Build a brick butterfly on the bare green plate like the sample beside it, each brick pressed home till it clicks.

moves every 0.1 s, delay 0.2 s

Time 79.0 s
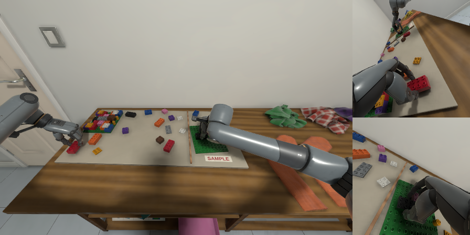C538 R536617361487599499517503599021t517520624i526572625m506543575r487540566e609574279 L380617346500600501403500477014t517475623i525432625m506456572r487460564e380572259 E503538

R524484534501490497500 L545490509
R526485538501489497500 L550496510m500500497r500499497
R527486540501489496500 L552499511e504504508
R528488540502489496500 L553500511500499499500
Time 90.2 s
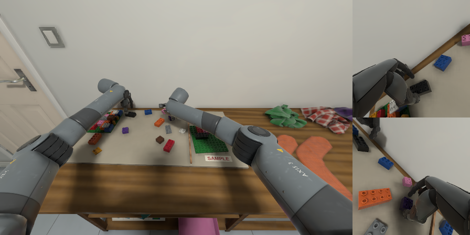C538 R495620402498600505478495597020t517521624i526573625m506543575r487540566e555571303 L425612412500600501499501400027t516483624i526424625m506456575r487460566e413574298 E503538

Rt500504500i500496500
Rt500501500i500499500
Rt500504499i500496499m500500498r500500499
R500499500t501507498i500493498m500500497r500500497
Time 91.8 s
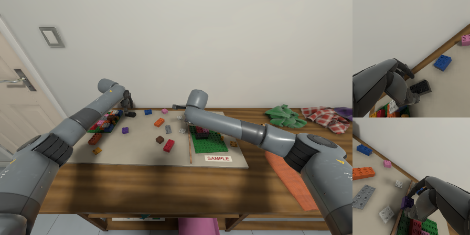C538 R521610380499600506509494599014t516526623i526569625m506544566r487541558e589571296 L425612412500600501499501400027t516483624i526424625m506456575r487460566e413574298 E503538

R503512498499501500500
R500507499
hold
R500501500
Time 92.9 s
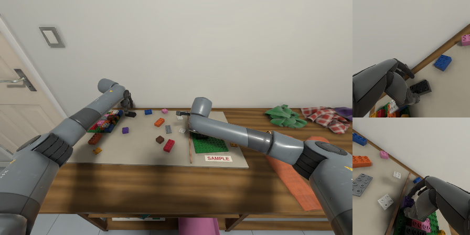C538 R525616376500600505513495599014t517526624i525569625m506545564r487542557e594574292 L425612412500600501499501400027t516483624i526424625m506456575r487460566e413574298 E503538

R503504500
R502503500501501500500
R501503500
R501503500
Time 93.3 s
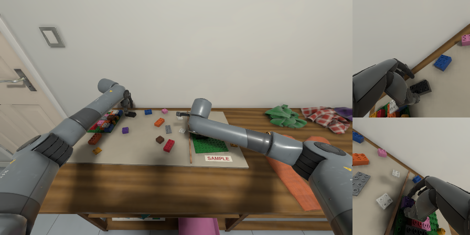C538 R526617376501600505516495599014t517526624i525569625m506545564r487542557e594575292 L425612412500600501499501400027t516483624i526424625m506456575r487460566e413574298 E503538

R500502500
R500502500
hold
hold
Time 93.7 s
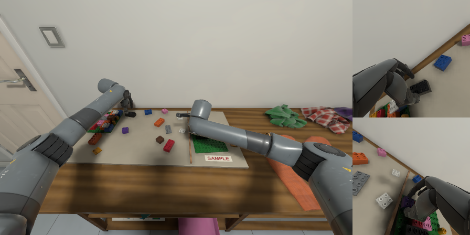C538 R526618376501600506516494598014t517526624i525568625m506545564r487542557e594575292 L425612412500600501499501400027t516483624i526424625m506456575r487460566e413574298 E503538

hold
R500502500t503515496i499486496r500500501
R500503499t504525492i498476491m500500501
R500505499t505530489i498471488
R500507500t505530489m500500499r500501499
R501510500i498471488
R501511499
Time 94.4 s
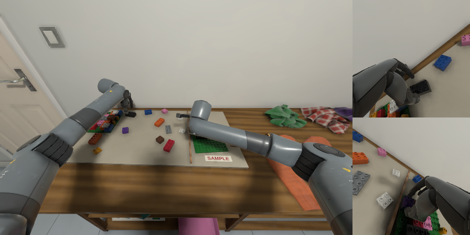C538 R526619376500600506516494598012t516527623i525568624m506545565r487542558e594576292 L425612412500600501499501400027t516483624i526424625m506456575r487460566e413574299 E503538

R501510499499500500500
Rt504522493i498477492
R501507500t501507498i499492498
R501504500t500499500i500501500
R500501500t500499500i500501500
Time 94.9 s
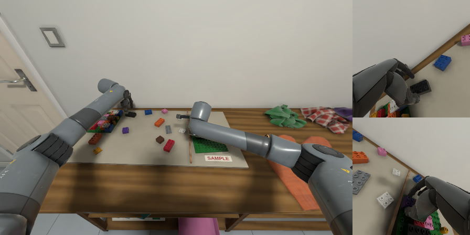C538 R526620376500600507517493598012t516528623i525568624m506545563r486543557e594576292 L425612412500600501499501400027t516483624i526424625m506456575r487460566e413574299 E503538

R500498500t500498500i500501500
R500497500t500498500i500501500
R501497500t500498500i500502500
hold
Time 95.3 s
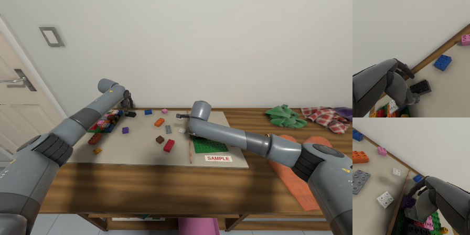C538 R526619376500600506517494598016t515526623i526571625m506545563r486543557e594576291 L425612412500600501499501400027t516483624i526424625m506456575r487460566e413574298 E503538

R500499500t500498500m500500501r500499501
Rt501497500i500499500m500499506r500499505
Ri500499500m500498507r500497507
Rm500499507r500498507 L500501500
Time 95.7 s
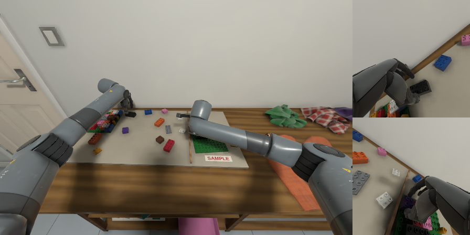C538 R526619376501600506517494598018t515524623i526572625m506545563r486543557e594576292 L425612412500600501499501400027t516483624i526424625m506456575r487460566e413574298 E503538

Rm500500506r500499505 L500504499
Ri500501500r500500503 L501508499
Rm500501503r500500502 L501511499
L500513499t501496500i500502500
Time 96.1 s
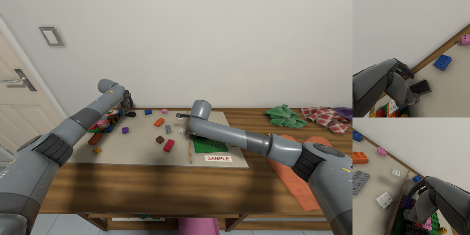C538 R526619376501600506517494598019t516521623i526571625m506543572r487540565e594576292 L425613412500600501499501400027t516483624i526424625m506456575r487460566e413574298 E503538

L500512500t501493500i500505500
L500509500
Lt500495500i500504500
Lt500496500i500504500
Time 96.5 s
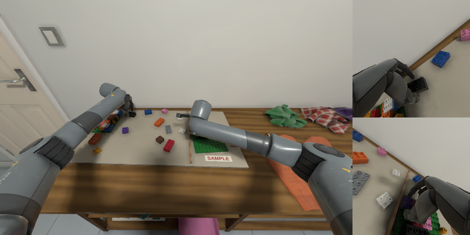C538 R526619376501600506517494598020t516521623i526572625m506544575r487540566e594576292 L425618412500600500499500400023t517480624i526426625m506456575r487460566e413577298 E503538

L500500500t500496500i500504500
Lt500496500i500504500
Lt500498499i500502499
Lt500494498i499506498m500500498r500500498
R500499500 L500499500t500493498i499507498m500500497r500500497
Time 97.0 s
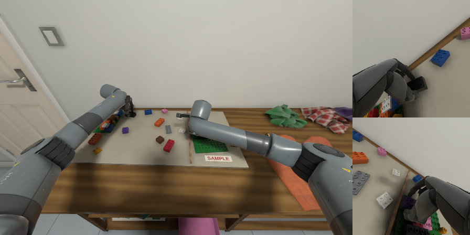C538 R526619376501600506517494598020t516521623i526572625m506544575r487540566e594576292 L425619412500600501499501400015t517475624i526430625m506456575r487460566e413577298 E503538

R500494500 L501493500
R502487500500499500500 L503486499500499501500t501493499m500500497r500500497
R510482502500496500500 L512480495t502493499m500500497r500500497
R519480503499491500500t500496500i500503500e517485493 L523477490500499500500m500500497
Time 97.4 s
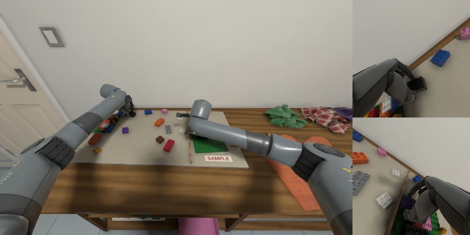C538 R526618376501600506517494598020t516521623i526572625m506544575r487540566e594575291 L425618412500600500499500400014t516474623i526431624m506456572r487460564e413577298 E503538

R528483505499487500500t501495500i501504500e523483488 L535481486500498500500m500500497r500500497
R535487507499484500500 L543488483500497500500
R538491507499483500500 L548494481500497500500m500500497r500499497e501505499
R539493508499483500500 L550497480500496499500e504505501
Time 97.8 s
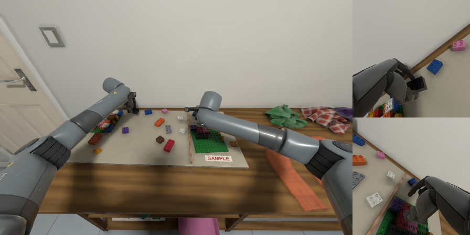C538 R534610377500600505504495600024t516519623i526575625m506544575r487540566e601570289 L435609408499600501501501400014t517474623i526431624m506456569r487460561e411576297 E503538

R540493508499482500500 L551498480500496499500m500500497r500499498
R540493507499482500500 L550498480499497500500
R539493507499482500500 L550498480499497500500
R539493508499482499500 L551498480500497500500m500499499r500499499
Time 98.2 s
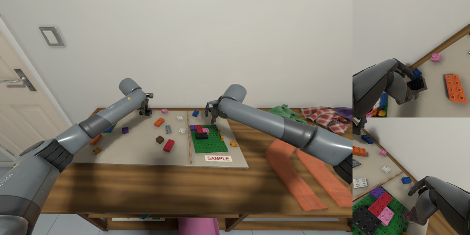C538 R551607381499600503478497598027t517517623i526576625m506544575r487540566e610565282 L456607400500600501507501400014t517474623i526431624m506456566r487459558e413579297 E503538

R539492508499482499500 L550498480500497500500
R540492508499482499500 L550498480499497500500e523501509
R539493508500482500500 L550498480499496500500e525499509
R537494508500482500500 L551497480500497500500
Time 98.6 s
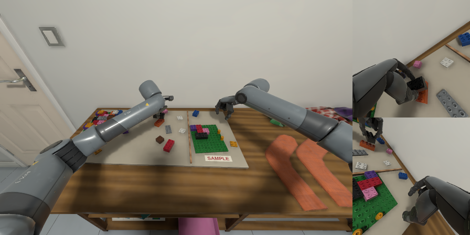C538 R568604384499600501453499588027t517517623i526576625m506544575r487540566e612562279 L478607391500600501512501401014t517474623i526431624m506456564r487458557e421582300 E503538

R534497506499484499500 L550498480500497500500
R529500505499486499500 L550498480500497500500
R519504504500490499500 L550498480500497500500
R511508502500494499500 L550497480500496500500
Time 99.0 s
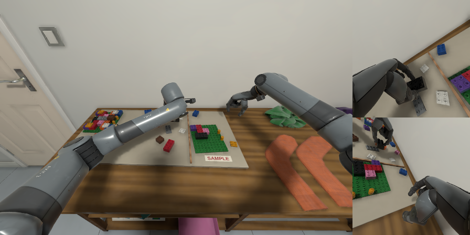C538 R582601387499600501434499575027t517517623i526576625m506544575r487540566e608561283 L498606383500600501516501401014t517474623i526431624m506455564r486458556e433582304 E503538

R505507501 L551497479500496500500e539493503
R502504500 L550498480500497500500e538489502
L550499479500497499500e536483502
R500501500 L548499480500497499500e533475502
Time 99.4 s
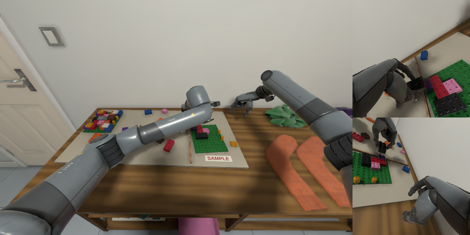C538 R590604389499600500425500566027t517517623i526576625m506544575r487540566e604561287 L522605373500600501522501403014t517474623i526431624m506455564r486458556e450580306 E503538

L544501482500497500500e532472500
L537505485500497500500e531482496
L524510490e521495495
L511513496
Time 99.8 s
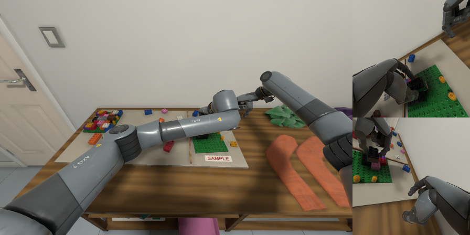C538 R590605389500600500425500566027t517517623i526576625m506544575r487540566e604561287 L543605365500600501527501404014t517474623i526431624m506455564r486458556e466571306 E503538

L502510499
L500505500
L500502500
hold
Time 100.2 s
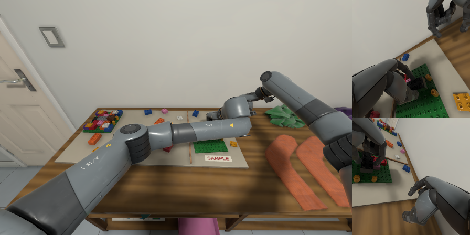C538 R590605389500600500425500566027t517517623i526576625m506544575r487540566e604561287 L550610362500600501528501404014t517474623i526431624m506455564r486458556e472570304 E503538

hold
L499500500
hold
hold
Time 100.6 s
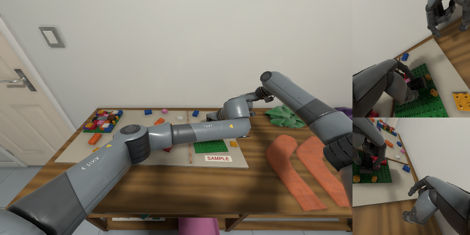C538 R590605389500600500425500566027t517517623i526576625m506544575r487540566e604561287 L550610362501600501528501404014t517474623i526431624m506455564r486458556e472571304 E503538

hold
L501502500500498500500
L501504499500497500500
L501505499
L500506500
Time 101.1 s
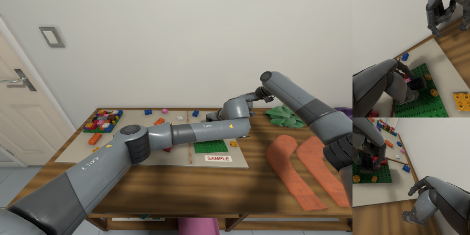C538 R590605389500600500425500566027t517517623i526576625m506544575r487540566e604561287 L550610362501600501528501404014t517474623i526431624m506455564r486458556e472571304 E503538

L499506500
L499507500
L499507500
L499506500
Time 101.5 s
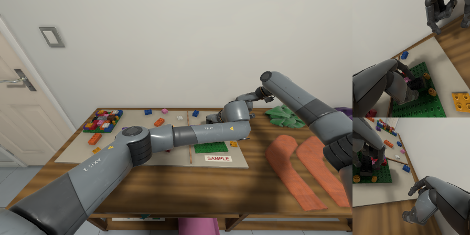C538 R590605389500600500425500566027t517517623i526576625m506544575r487540566e604561287 L550613362501600501531501405014t517474623i526431624m506455564r486458556e473572304 E503538

L499505500
L500504500
L500503500
L500502500
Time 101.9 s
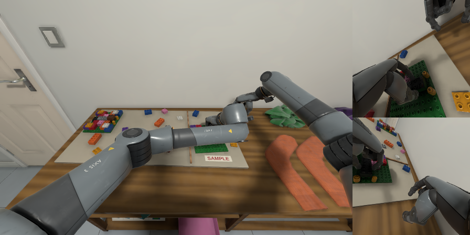C538 R590605389500600500425500566027t517517623i526576625m506544575r487540566e604561287 L550616362500600501531501405014t517474623i526431624m506455564r486458556e472573304 E503538

L499502500
L500502500
hold
hold
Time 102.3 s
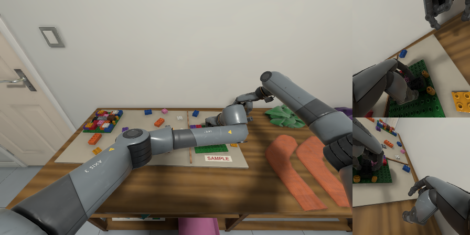C538 R590605389500600500425500566027t517517623i526576625m506544575r487540566e604561287 L550617362501600501531501405014t517474623i526431624m506455564r486458556e472574303 E503538

hold
L500503500t503486496i499514496m500500501r500500501
L500504500t504476492i498523492
L500505500t505471489i498528489
L500507499i498528489
L500509499t505472490m500500499r500500499
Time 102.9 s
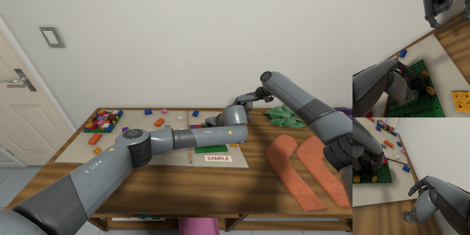C538 R590605389500600500425500566027t517517623i526576625m506544575r487540566e604561287 L550617363501600501531501405013t517473623i525432624m506455564r486458557e473574304 E503538

L499511499i498529489
L499514499
L500516499t504472490
L500515499
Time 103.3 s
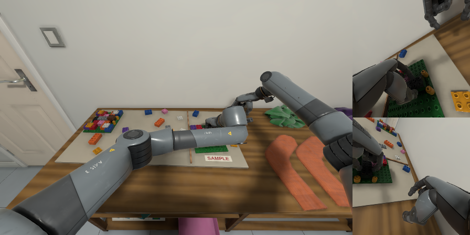C538 R590604389500600500425500566027t517517623i526576625m506544575r487540566e604561288 L551618363501600502531502405012t516472623i525432624m506455564r486458557e473574304 E503538

Lt503479493i498522493
L499510500t501493498i499508498
L499506500t500501500i500499500
L499502501t500502500
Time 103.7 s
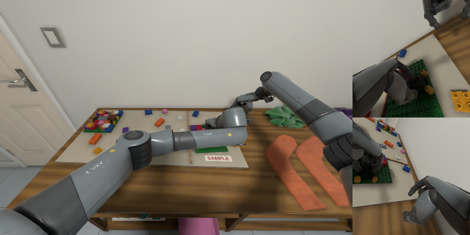C538 R590604389500600500425500566027t517517623i526576625m506544575r487540566e605562288 L551619363501600502531502405012t516472622i526431624m506455564r486458556e473575304 E503538

L499498501t500502500i500499500
L499496500t501502500i500498500
L499496500
Li500499500
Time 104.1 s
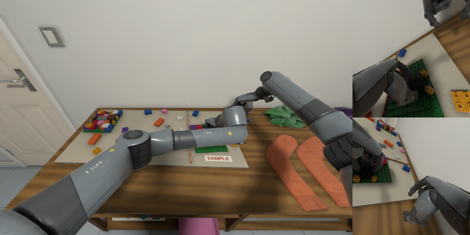C538 R590605389500600500425500566027t517517623i526576625m506544575r487540566e604561287 L550618362501600501531501405016t516475623i526429624m506455564r486458556e473575303 E503538

Li500501500
Li500502500
Li500502500
R499500499 L500499499
R495500500 L500493499e500494502
R490500500 L498486501t500503500i500498500m500500501r500500501
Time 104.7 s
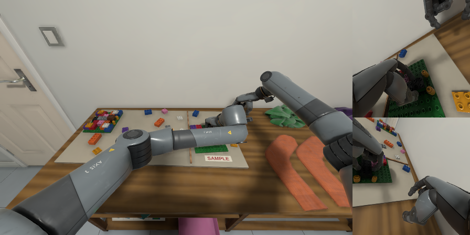C538 R590605389500600500425500566027t517517623i526576625m506544575r487540566e604561287 L550617362500600501531501405017t516476623i526429624m506455564r486458556e472574303 E503538

R483500500501500500500 L487482506500503500500t500507500i500495500m500501505r500501505
R479501501501500499500 L473482511500507500500t500507501m500500506
R473501501501500499500 L460486516500510500500m500500506r500501505
R468501502e500499500 L454491520500512500500m500500506r500501505e449499508
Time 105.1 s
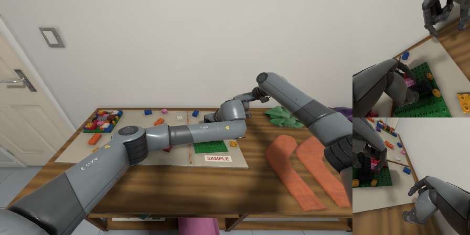C538 R586605389500600501425500566027t517517623i526576625m506544575r487540566e604562287 L548613363500600501529501404020t516478623i526428624m506456565r487458558e469572305 E503538

R465501501501500500500 L451494521500513500500m500500505r500501505e447498505
R462500501501500499500 L450494521499513500500
R455501502502500499500 L449495521499514500500m500500502r500500502
R449501503 L448495522500514500500
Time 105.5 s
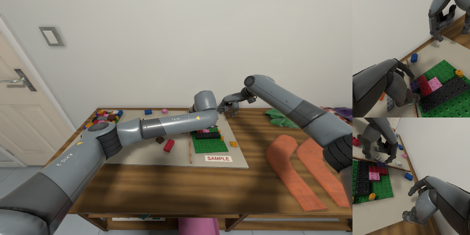C538 R571605389501600502425499566027t517517623i526576625m506544575r487540566e604562287 L526607372500600501510501400027t516483624i526424624m506456574r487460565e449571308 E503538

R447502502502500499500 L448494522500513500500
R448502502 L450494521500513500500e462492491
R448502501502500500500 L449495522500513500500
R448501502502500500500e480498513 L450494522500513500500
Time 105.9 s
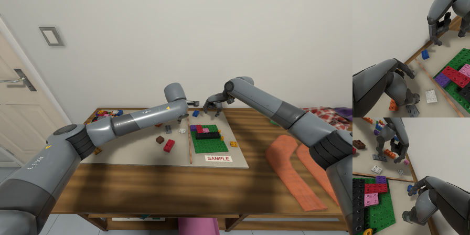C538 R549606390503600504425499566027t517517623i526576625m506544575r487540566e600563290 L504605382500600501489501401027t516483624i526424624m506456575r487460566e429571306 E503538

R448502502502500499500e477497514 L449495521500514500500
R448501502502500499500e474500514 L448494522500514500500
R448502502502500499500 L449494522500513500500
R448502502502500499500 L450494522500513500500
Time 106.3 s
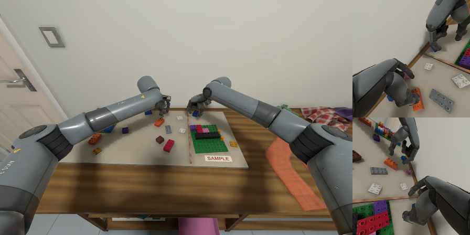C538 R527607392504600507425498566027t517517623i526576625m506544575r487540566e591563296 L482603391500600501468501405027t516483624i526424624m506456575r487460566e415568301 E503538

R449501502 L450494522500513500500
R448502502502500499500 L450495521500513500500
R448502502 L454497519500513501500
R450503502502500499500 L460500517501511501500
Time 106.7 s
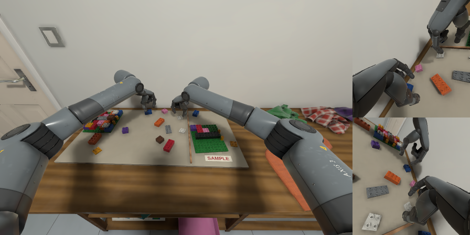C538 R504607393505599509425498566027t517517623i526576625m506544575r487540566e576564302 L459600401501600500451501413027t516483624i526424624m506456575r487460566e410565299 E503538

R456505502e462496502 L472505512501508501500
R462507501502500500500 L483508508500505501500
R475509501502500500500 L493507503
R488511500 L498505501
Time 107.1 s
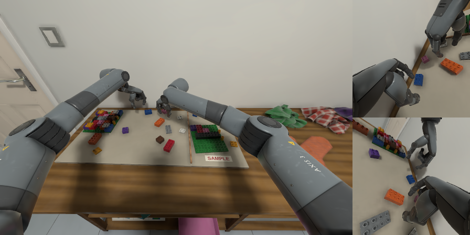C538 R483609393507599511425498566027t517517623i526576625m506544575r487540566e559563304 L444601407500600501439501421027t516483624i526424624m506456575r487460566e415563301 E503538

R496508500 L500503500
R499504500
R500502500
hold
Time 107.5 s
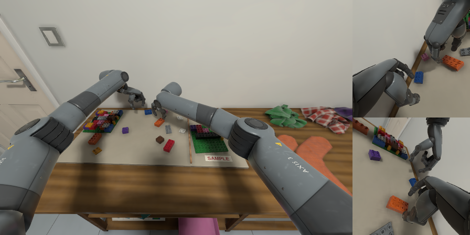C538 R478613394507599512425497566027t517517623i526576625m506544575r487540566e551564304 L443603408500600500438500422027t516483624i526424624m506456575r487460566e416563302 E503538

hold
R501500500
hold
hold
hold
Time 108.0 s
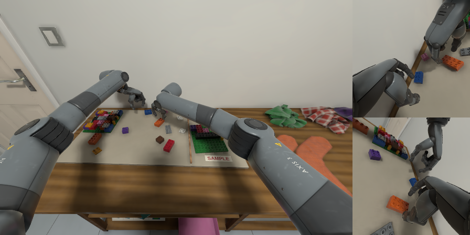C538 R478613394507599512425497566027t517517623i526576625m506544575r487540566e551565304 L443603408500600500438500422027t516483624i526424624m506456575r487460566e416563302 E503538

R500504500
R501508499
R501512499
R501513500t500503500i500498500
R500511500t500505500i500496500
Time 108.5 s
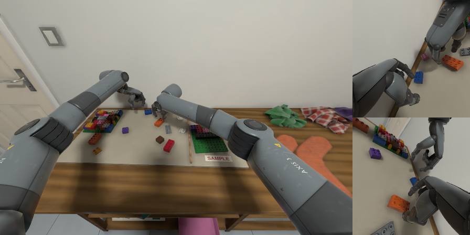C538 R478615394507599512425497566027t517517623i526576625m506544575r487540566e551566304 L443603408500600500438500422027t516483624i526424624m506456575r487460566e416563302 E503538

R500508500i500496500
R499505499i500496500
Rt500503500i500496500
Ri500496500
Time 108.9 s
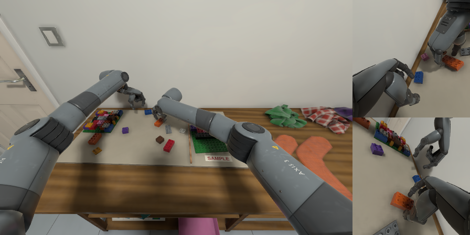C538 R478620394507599512425497566022t517520623i526573625m506544575r487540566e551568303 L443603408500600500438500422027t516483624i526424624m506456575r487460566e416563302 E503538

Ri500496500
Rt500503500i500496500
Ri500496500
Rt500500501i500499500
Rt500504500i500495499m500500499r500500499
R501496500t500506499i499493498m500500497r500500497
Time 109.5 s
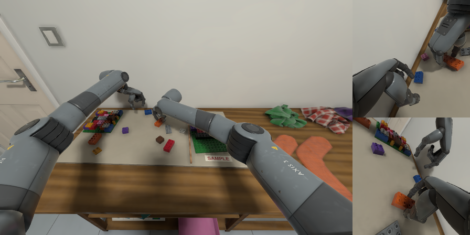C538 R478621394507599512425497566016t517523623i525568625m506544575r487540566e550568303 L443603408500600500438500422027t516483624i526424624m506456575r487460566e416563302 E503538

R501490500
R508483499500499500500t501509498i499492498m500500497r500500497
R519478496500496500500m500500497r500500497
R533480494500493500500m500500497
